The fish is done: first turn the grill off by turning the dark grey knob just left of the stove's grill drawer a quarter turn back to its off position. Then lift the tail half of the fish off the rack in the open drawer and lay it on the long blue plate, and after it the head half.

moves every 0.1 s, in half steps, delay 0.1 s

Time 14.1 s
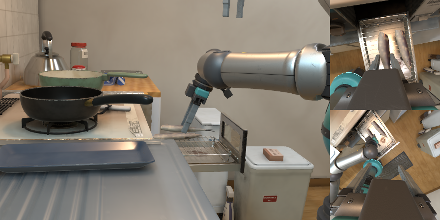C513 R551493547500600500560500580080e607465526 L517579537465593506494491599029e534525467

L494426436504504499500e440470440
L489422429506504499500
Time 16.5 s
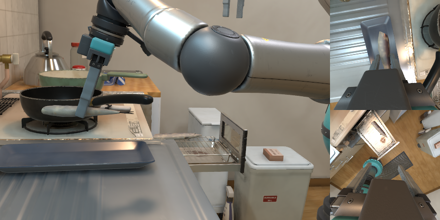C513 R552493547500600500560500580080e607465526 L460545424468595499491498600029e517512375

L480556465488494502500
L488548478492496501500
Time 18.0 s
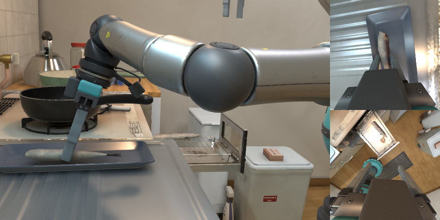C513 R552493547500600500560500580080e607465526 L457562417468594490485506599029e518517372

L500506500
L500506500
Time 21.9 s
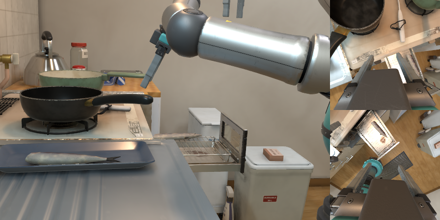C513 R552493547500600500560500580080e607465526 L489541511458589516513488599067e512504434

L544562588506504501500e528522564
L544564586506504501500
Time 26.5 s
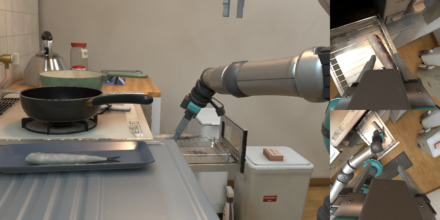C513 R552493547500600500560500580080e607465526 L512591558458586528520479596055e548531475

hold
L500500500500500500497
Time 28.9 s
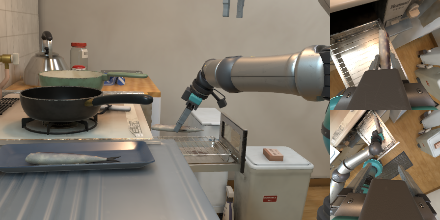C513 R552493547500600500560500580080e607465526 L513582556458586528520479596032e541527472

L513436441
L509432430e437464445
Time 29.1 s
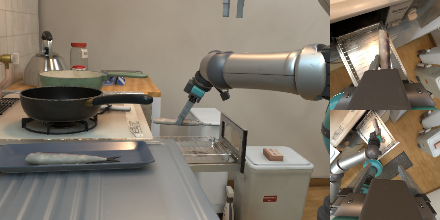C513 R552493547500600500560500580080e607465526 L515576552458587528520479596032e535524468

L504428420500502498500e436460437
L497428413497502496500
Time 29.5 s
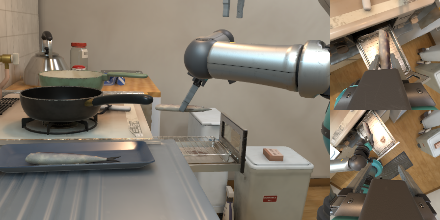C513 R552493547500600500560500580080e607465526 L516560535459587528521479595032e521517454

L477430406
L471434405498498498500
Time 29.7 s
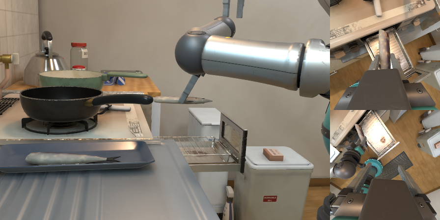C513 R552493547500600500560500580080e607465526 L514552525460587528521479596032e516514446

L469438406e473468419
L465440404e478464410
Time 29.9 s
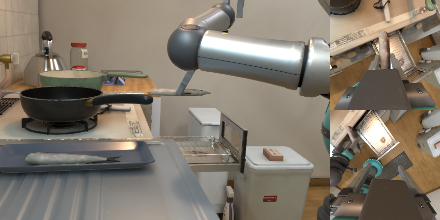C513 R552493547500600500560500580080e607465526 L511544514460587527521480596032e512511437

L458442401500496498500e485460403
L454448400e491470404
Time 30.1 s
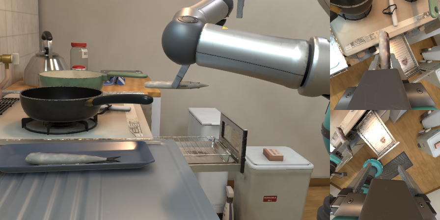C513 R552493547500600500560500580080e607466526 L507538503460587527520480596032e510507427

L452456402498496498500e496486410
L448460401496494499500e501494415
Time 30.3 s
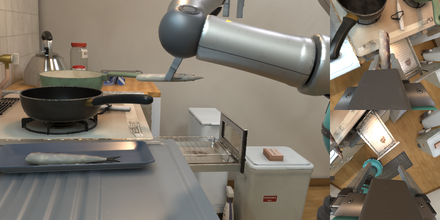C513 R552493547500600500560500580080e607465526 L504533495460588527519479596032e509504416

L446466399496492501500e507496416
L444476397496490501500
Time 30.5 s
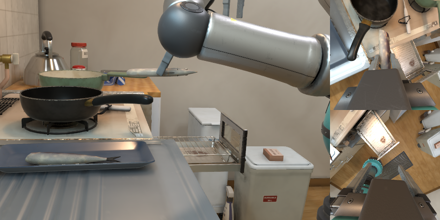C513 R552493547500600500560500580080e607465526 L497527481460588525517480597032e509503406

L440488398496488499500
L436502401496486499500
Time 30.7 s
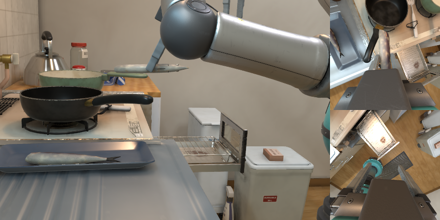C513 R552493547500600500560500580080e607465526 L491525469459588522513482597032e510503396

L436518401494484501500
L437536407494480503500
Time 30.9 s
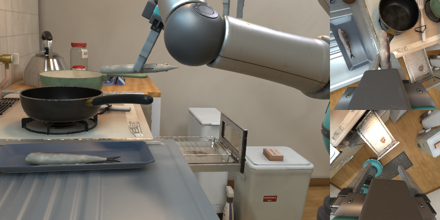C513 R552493547500600500560500580080e607465526 L484525458459589519508483598032e512505388

L438552414492476501500
L442566428492476503500
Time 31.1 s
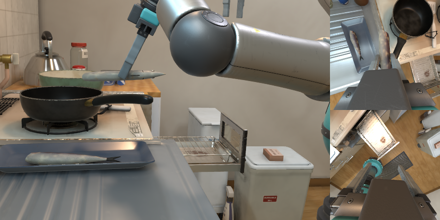C513 R552493547500600500560500580080e607465526 L477528448457589514501485599032e514508381

L448576439493476505500
L456576450495478505500
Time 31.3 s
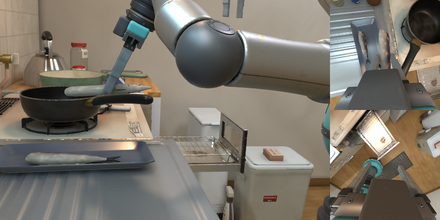C513 R552493547500600500560500580080e607465526 L470536439455589507492488599032e516511377

L466572463496480503500
L478564477496486503500
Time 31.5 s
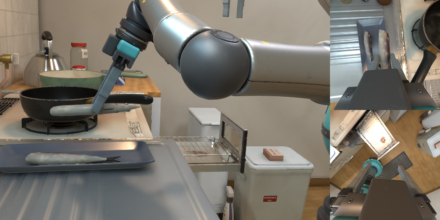C513 R552493547500600500560500580080e607465526 L465544433453588501483490598032e517514374

L486552486498492502500
L493536493
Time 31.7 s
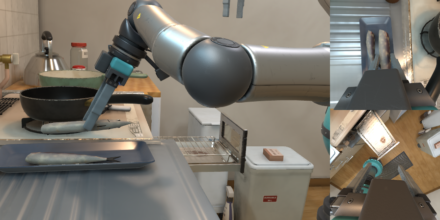C513 R552493547500600500560500580080e607465526 L463550431453588498478491597032e518516373

L500522498
L502510502
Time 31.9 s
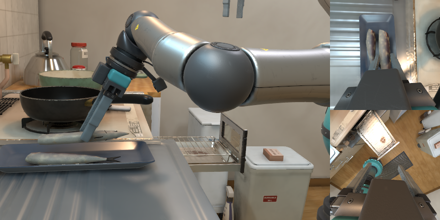C513 R552493547500600500560500580080e607465526 L462556429452588496476491597032e518517372

hold
hold
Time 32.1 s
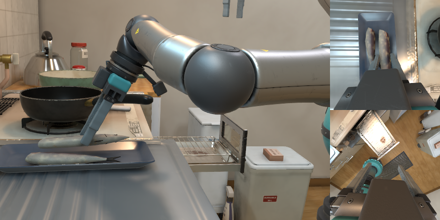C513 R552493547500600500560500580080e607465526 L462558430452588496476491597032e518518372

hold
L500504500
L500508502
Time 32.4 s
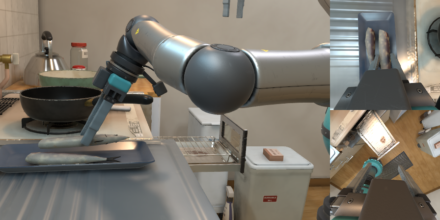C513 R552493547500600500560500580080e607465526 L462558430452588496476491597032e518518372

L500510502
L502510502
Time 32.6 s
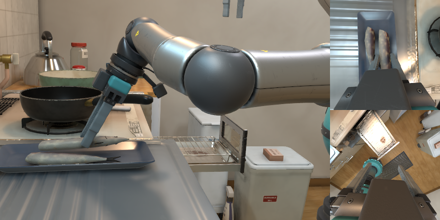C513 R552493547500600500560500580080e607465526 L462559430453588496476491597032e518518372

L502510502
L500510500
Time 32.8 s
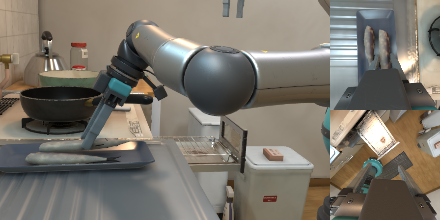C513 R552493547500600500560500580080e607465526 L462560430452588497476491597032e518518372

L500510500
L500508500
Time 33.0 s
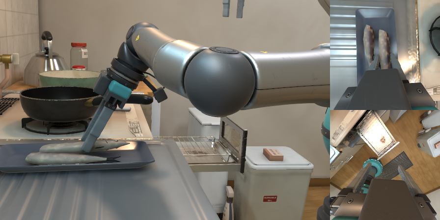C513 R552493547500600500560500580080e607465526 L462561430453588496477491597032e518519372

L500506500
L500506500
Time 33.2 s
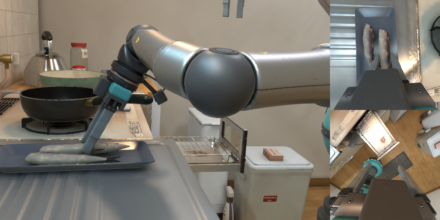C513 R552493547500600500560500580080e607465526 L462562430452588496476491597032e518519371

L500506500
L500500500
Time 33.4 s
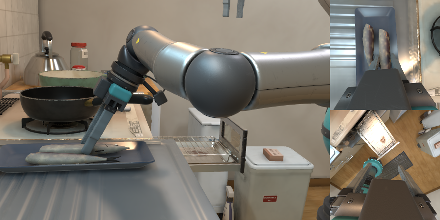C513 R552493547500600500560500580080e607465526 L462562430452588496476491597032e519519371

hold
hold
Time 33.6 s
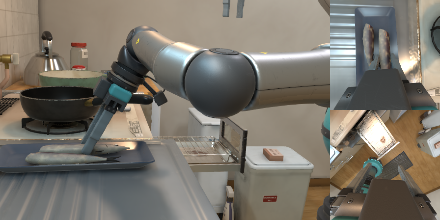C513 R552493547500600500560500580080e607465526 L462562430452588496476491597032e519519371

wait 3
L502498500
L502498500500502500510
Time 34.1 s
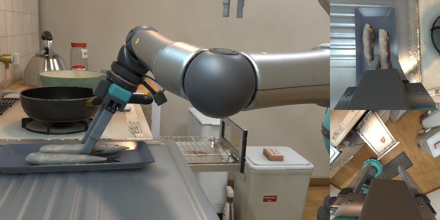C513 R552493547500600500560500580080e607465526 L462562430453588496476491597032e519519371

L500498500500500500508
L500498500500500500500
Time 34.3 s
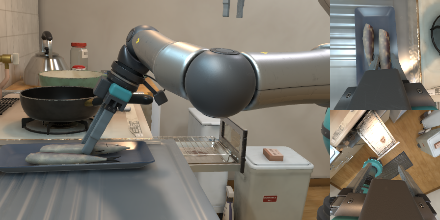C513 R552493547500600500560500580080e607465526 L462562430452588497477491597037e519519371

hold
hold
L500494500
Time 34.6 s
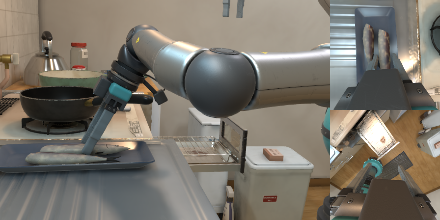C513 R552493547500600500560500580080e607465526 L462562430453588497477491597040e519519371

L500484500
L504468497
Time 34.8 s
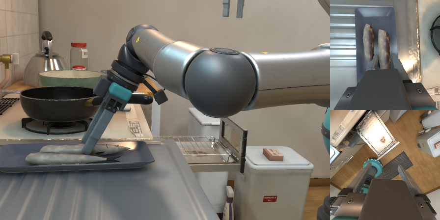C513 R552493547500600500560500580080e607465526 L462561430453588497477491597040e519519371

L509456493
L524450482
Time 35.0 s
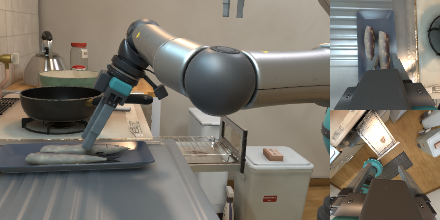C513 R552493547500600500560500580080e607465526 L462558430452588497477491597040e519518371

L538446472500500500505
L555452461
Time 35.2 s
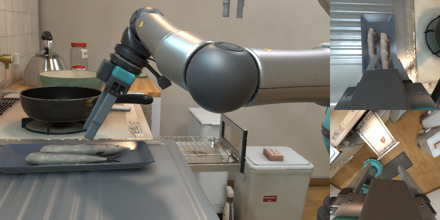C513 R551493547500600500560500580080e607465526 L465552428452588497477491597040e519517370

L566460455498500500519
L566464455
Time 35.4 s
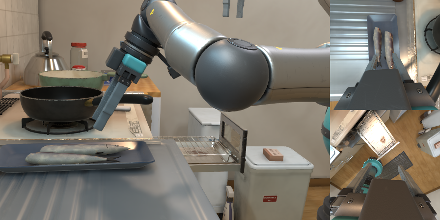C513 R552493547500600500560500580080e607465526 L469548425452588497477491597044e522516366

L558470459500500498526
L542478469
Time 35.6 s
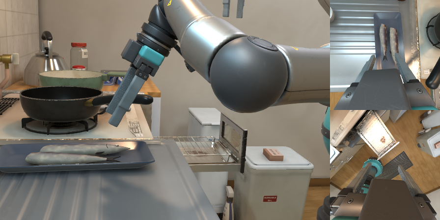C513 R552493547500600500560500580080e607465526 L476544420452588496477491597058e526515361

L526488482
L511494492
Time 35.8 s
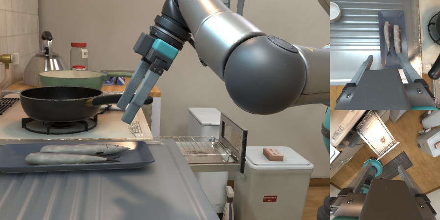C513 R552493547500600500560500580080e607465526 L482541416452588497477491597072e530514358

L504498497
hold
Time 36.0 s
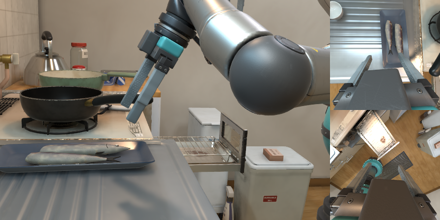C513 R552493547500600500560500580080e607465526 L485539414452588497477491597079e531514357

hold
hold
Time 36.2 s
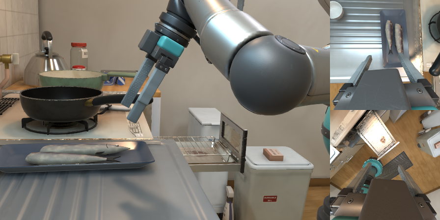C513 R552493547500600500560500580080e607465526 L485539414452588497477491597079e531514357

hold
hold
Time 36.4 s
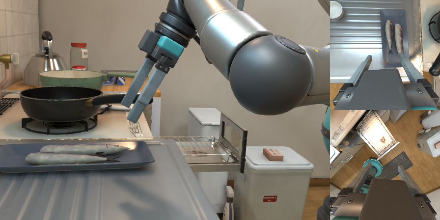C513 R552493547500600500560500580080e607465526 L485539414453588497477492597079e531514357

hold
hold
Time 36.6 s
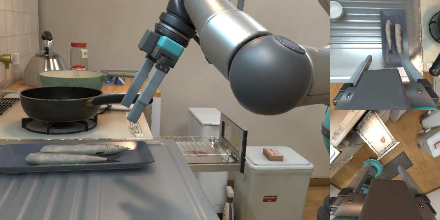C513 R552493547500600500560500580080e607465526 L485539414453588497477492597079e530514357

hold
hold
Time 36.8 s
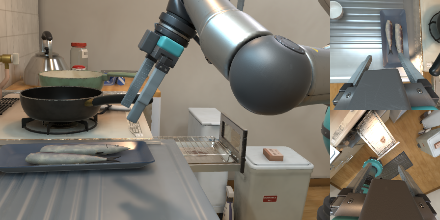C513 R552493547500600500560500580080e607465526 L485539414453588497477492597079e530514357

done
